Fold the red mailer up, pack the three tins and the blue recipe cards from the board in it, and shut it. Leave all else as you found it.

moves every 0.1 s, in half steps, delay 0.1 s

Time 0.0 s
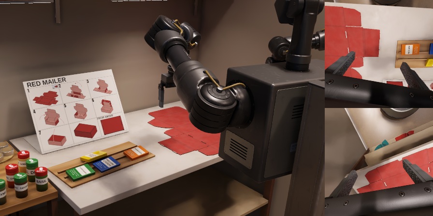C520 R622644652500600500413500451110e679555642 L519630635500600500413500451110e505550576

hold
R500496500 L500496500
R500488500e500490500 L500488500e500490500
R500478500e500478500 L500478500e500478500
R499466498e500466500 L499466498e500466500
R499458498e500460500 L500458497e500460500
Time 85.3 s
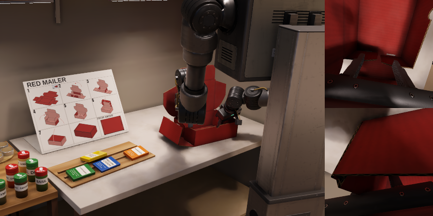C520 R582676697489584552416521449036e656611636 L535661663507600505548501412067e533616585

R513508517
R509510515504496502490
R507518509504498499490
R505526506504498499490
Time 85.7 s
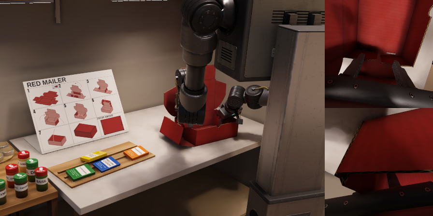C520 R583676698488585552417520448029e657611636 L535661663507600505548501412068e533617585

R504534505
R504540505
R504542505503500500504
R502542503
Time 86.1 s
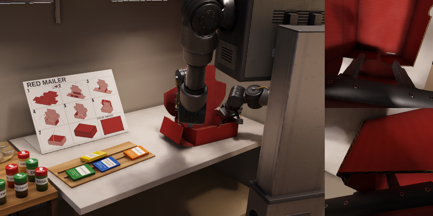C520 R583676698489585552417520448028e656611636 L535661663507600505548501412067e533616585

hold
R501538504504498502500
R501526504
R501516504
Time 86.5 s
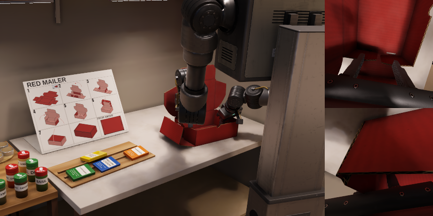C520 R583676698489585552417520449028e656611636 L535661663507600505548501412067e533616585

R500512503
hold
hold
R496522505506496501510
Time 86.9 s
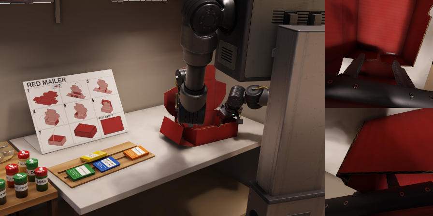C520 R583676698489585552417520449028e657611636 L535661663507600505548501412067e533617585

R495528506506496501505
R495528506504496502500
R498528507
hold
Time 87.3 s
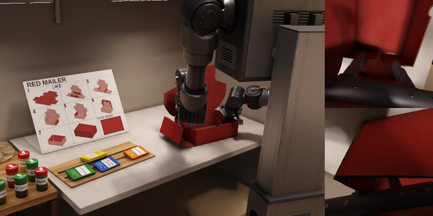C520 R583676698489585552417521448033e656611636 L535661663507600505548501412067e533616585

hold
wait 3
R503514510504500502480
R507506512
R508506514
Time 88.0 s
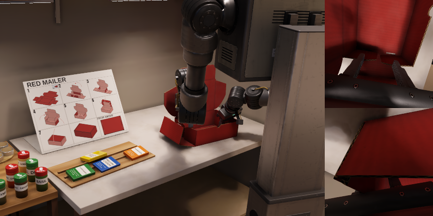C520 R584676698489585552417522448030e657611636 L535661663508600505548501412067e533617585

R502512509502498503495
R502518509
R503528510
R505536509
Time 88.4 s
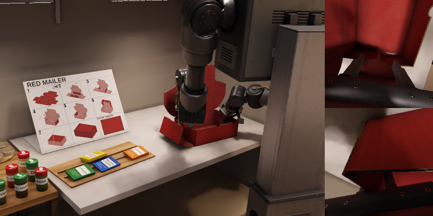C520 R584676699487585552417520447021e657611636 L535661663507600505548501412067e533616585

R503542508504500499510
R503542508
R501536507
R501536507
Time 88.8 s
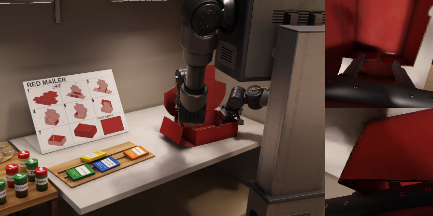C520 R584677699488585552418521447032e656611636 L535661663508600505548501412067e533616585

R501534507
R501520507505500504490
R501506507e512496509
R501504507
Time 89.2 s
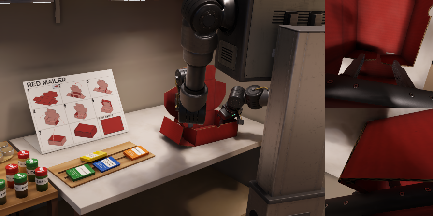C520 R584677699489585551417521447024e657611636 L535661663508600505548500412066e533617585

hold
hold
hold
hold
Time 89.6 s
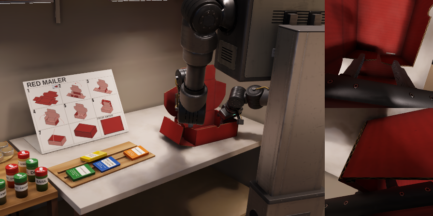C520 R584676699488584552417521448024e658611637 L535661663507600505548501412066e533617585

R499510506503498500500 L492480499512500509500
R498510507 L484450492522502516538
R496510505 L480438487523508517500
L478448484515516513500
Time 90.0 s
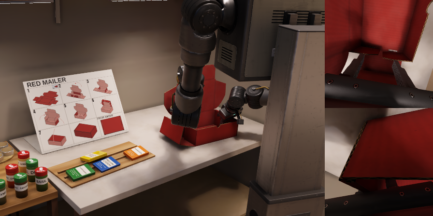C520 R584676700488584552418521447023e658611637 L533653661499599516545515412071e524618579

L484468489507526509500
L494488495502534509500
L498498497499538508500
L498498497496538508500
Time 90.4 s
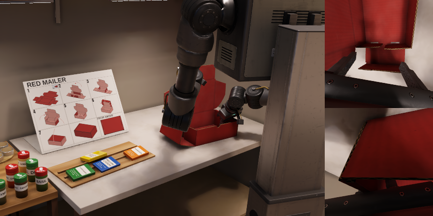C520 R584676700488584552418521447023e658611637 L531649659496598520520521404104e521619576

L499498496496538508500
L498498497497538510500
L496498495497538510500
L496496495499538508500
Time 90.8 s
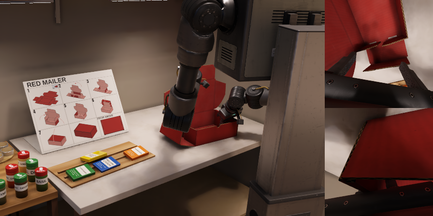C520 R584676700488584552418521447023e658611637 L530648658495598519496519402104e521619575

L498498497498538507500
L498498497496538508500
L498498497497538510500
L498498497497538510500
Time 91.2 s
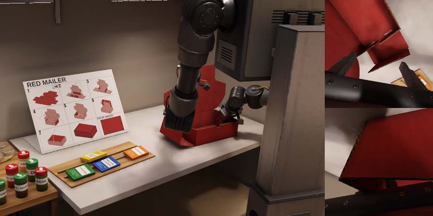C520 R584676700488584552418521447023e658611637 L530647657495598520465516408104e522620574

L496498495499536508500
L498498497498536507500
L498498497496538508500
L496496498497538510500
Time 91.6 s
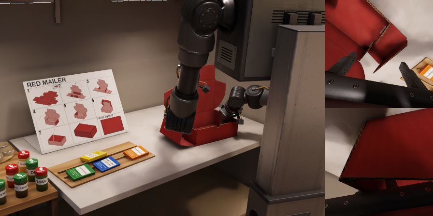C520 R584676700488584552418521447023e658611637 L530646655494598519443513419104e523620573

L496498498497538510500
L498498497499538508500e512502493
L498502497498536507500
L496514495496532505500
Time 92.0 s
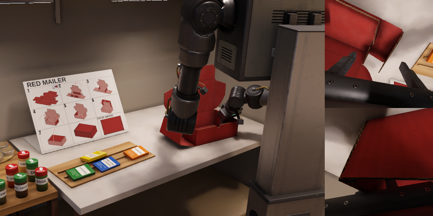C520 R584676700488584552418521447023e658611637 L529646654493598520421507439104e524620572

L496546498494522502500
L496578498492512499500
L494598499491504495500
L495604496491502495500
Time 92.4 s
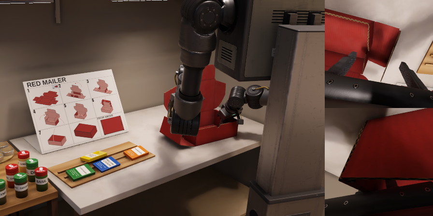C520 R584676700488584553418521447023e658611637 L528659654496599515416505446104e527621569

L499594498494500495500
L501576502495500496500
L501544504
hold
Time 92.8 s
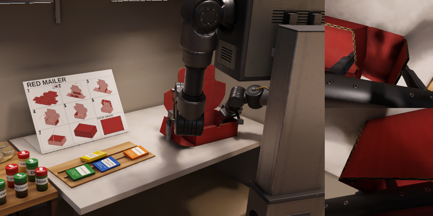C520 R584676700488584553418521447023e658611637 L528675653499599511416505446104e530621570

hold
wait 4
L500502503
L498502504
hold
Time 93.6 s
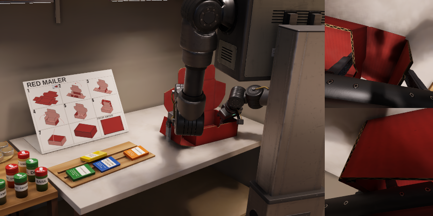C520 R584676700488584553418521447023e658611637 L528675654499599512416505446104e530621570

L500502503
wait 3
L508500507
L517496512503498500500
L518484514512498499500
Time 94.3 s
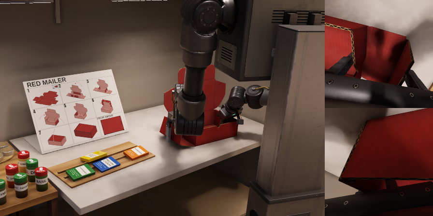C520 R584676700488584552418521447023e658611637 L529675654499599512416505446104e530621571

L513470510523498497496
L517458512532496496500
L522450516536496495491
L527452525536494495500
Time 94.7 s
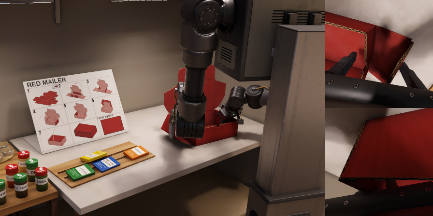C520 R584676700488584552418521447023e658610637 L532668656500596528418516445097e530622563

L526458533535494493495
L523464536534494492500
L523470536533494490500
L524474537527494486500e537500492
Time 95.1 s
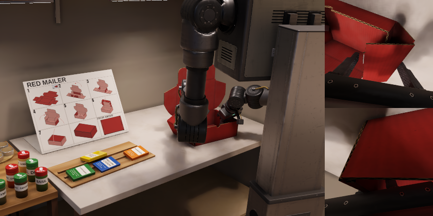C520 R584676700488584552418521447023e657610637 L537659662503586550421533448092e534623557

L522480538518498484500
L513490533509500488500
L502498522504500495464
L489506506
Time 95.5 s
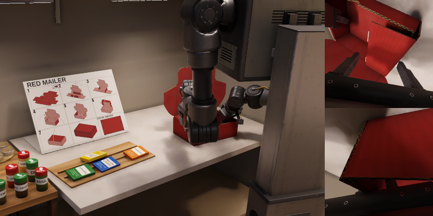C520 R584676700488584553417521448023e657611637 L541656669509580560426545451092e541622560

L479512493500500500460
L479518489498500504463
L481520489496500508500
L491514495496502508500
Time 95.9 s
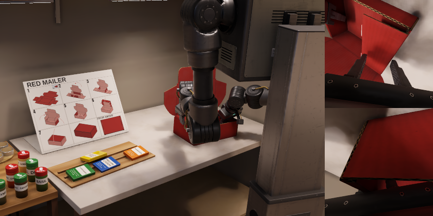C520 R584676700488584553417521448023e657611637 L536658667507580559425543450043e539622558

hold
L498504501
hold
hold
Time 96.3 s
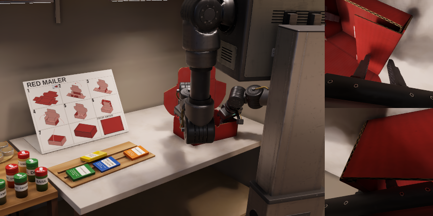C520 R584676700488584553417521448023e657611637 L536659666505581558423540450042e537623558

hold
L501524512493502511500
L502548519484504522500
L499556516481504527500
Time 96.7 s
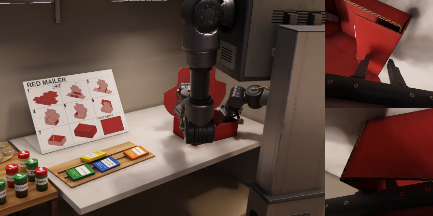C520 R584676700488584553417521448023e657611637 L536662668502583555421535450042e530622561

L502552509481502527500
L500544503480500530500
L497536500480500530490
L490522500487500525493
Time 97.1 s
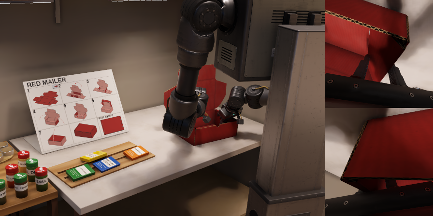C520 R584676700488584553418521447023e658611637 L536671669484588544416511447042e518619575

L484510499493500523500
L482504499497500522500
L483504498496500521500
L486512498490500523500
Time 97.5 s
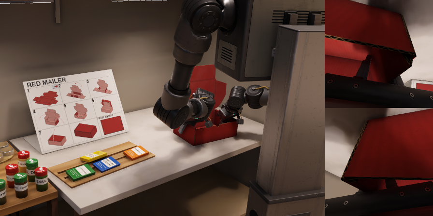C520 R584676700488584552418521447023e657611637 L534673668469586540415494447036e513615584

L489522499487498525500
L492532499489498519500
L493536498493500508496
L494534499
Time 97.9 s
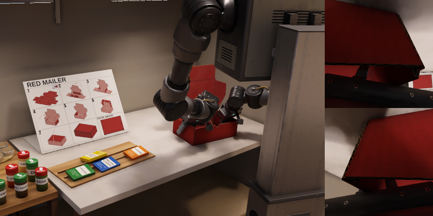C520 R583676700488584553418521447023e657610637 L532675668458584534417480448038e515613590

L494530499500500503495
hold
L494526502
hold
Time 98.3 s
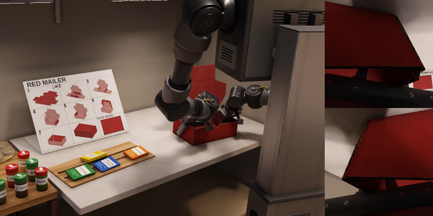C520 R583676700488584553418521447022e657610637 L532676667458585532417479448037e515613590

hold
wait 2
L488518504504502502490
L484510505
L482508503
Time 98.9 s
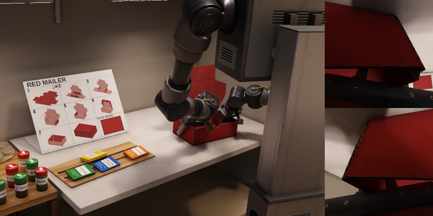C520 R583676700488584553418521447023e657611637 L532676667458585532417479448037e515613590

hold
R501512502 L488516501
R501512502 L488526501
L488532501
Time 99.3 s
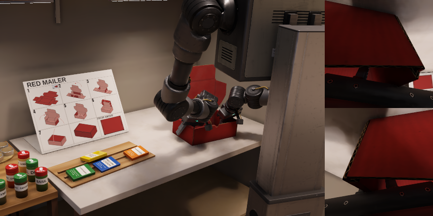C520 R583676700488584553417521448023e657610637 L531676668459585533417480448035e515613589

R501512502 L491538502504502505490
L491540502504502505490
L491540502504502505490
R498506507500500500500 L498504507500500500500
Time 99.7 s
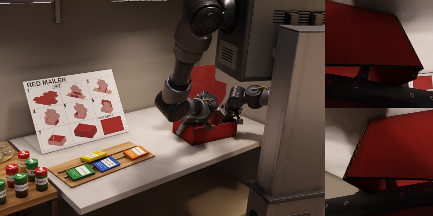C520 R583676700488584553417521448023e656610637 L531676668459585533417480448033e515613589

hold
hold
hold
hold
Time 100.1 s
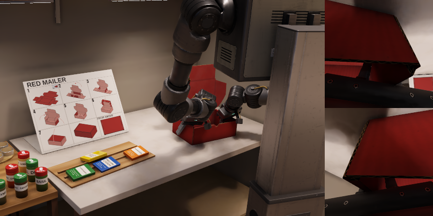C520 R583676701489585552417521448022e657611637 L531676669461586532417482448029e515614589

L501506502501500504492
hold
hold
L503506500501500504504
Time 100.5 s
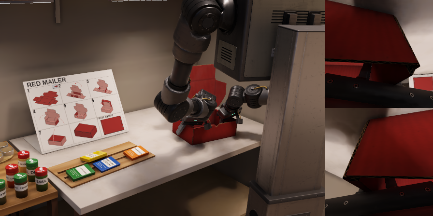C520 R583676701489585552417521448022e657611637 L531676668461586532417482448028e515614588

hold
L503506500501500504504
hold
L503506500501502504510
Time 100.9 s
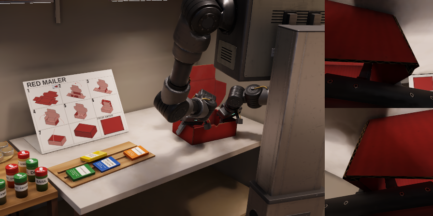C520 R583676701489584552417521448022e657610637 L531676668461586532417481448027e515614589

R502510499501502502500 L502512503503504508506
R503516500501504502500 L498520504504506512504
L498528504
R503518500503502500500 L500534503502502506495
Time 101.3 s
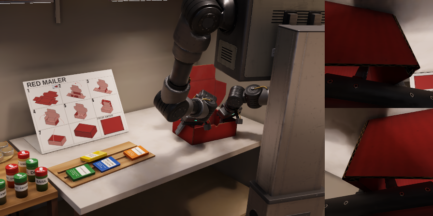C520 R583676701489584552416520449022e656610637 L531676669459584534416479450034e515613590

L498532501
L497528502
L497528502505500506500
hold
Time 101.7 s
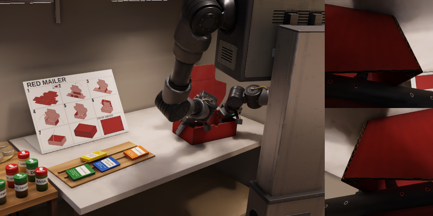C520 R583676701489584553416520450022e656610637 L531677669459585533415479451034e515613589

L497526502
hold
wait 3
L492518499506500505479
L488510497
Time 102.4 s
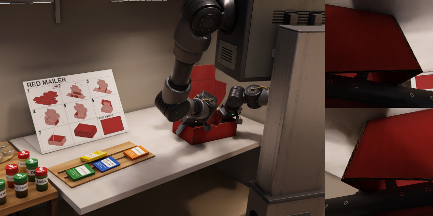C520 R583676701489584552416520450022e656611637 L531676669459585533416479451034e515613589

hold
R501516502 L490512497506502505486
L493520501
L496530501
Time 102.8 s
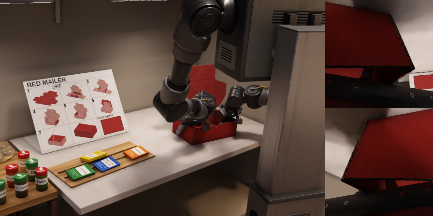C520 R583676701489584552416520450022e656611637 L530676668459585534416479450022e514613589

L496538501
L496544501
R501516502 L496544501504502505508
L497542502
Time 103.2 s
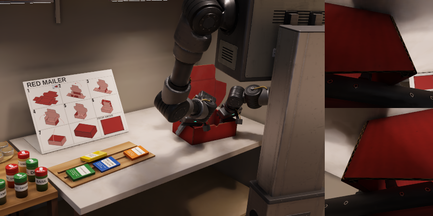C520 R584676700489584552416520450022e655610637 L530677668460585533416480450025e515614588

L497538502
L497534502
L497522502
L497510502
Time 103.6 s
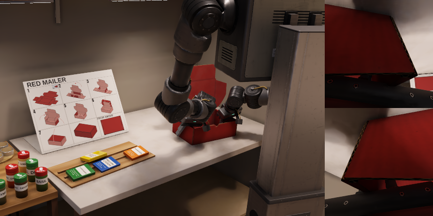C520 R584676700489584552416520450022e656611637 L530677668460585533416480450025e515614588

L497508502
hold
hold
L498512501504502505500
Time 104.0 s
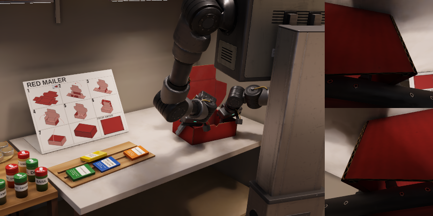C520 R584676700489584552416520450022e656611637 L530676668458584534416479450024e514613589

R501514502503500500513
R501504504 L498514501
R501492507 L498516501
R500468503502500509500
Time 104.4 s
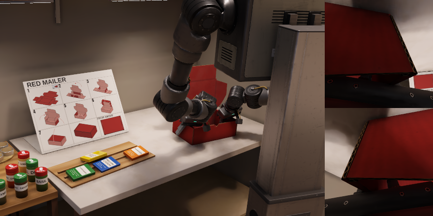C520 R584675701489584553416520450035e656611637 L530676668458584534416479450024e514613589

R499444496499498518500
R505422484496500528500 L500516503
R506410478497502535505
R508418478501506537500e548518445
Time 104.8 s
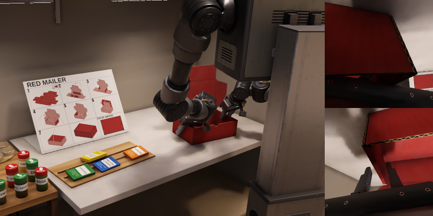C520 R585661697475582551414505450040e665614630 L530676668458584534416479450024e514613589

R508436481504510538500e546512452
R511450484505514536500
R511458484505516536500
R509462485505518536500
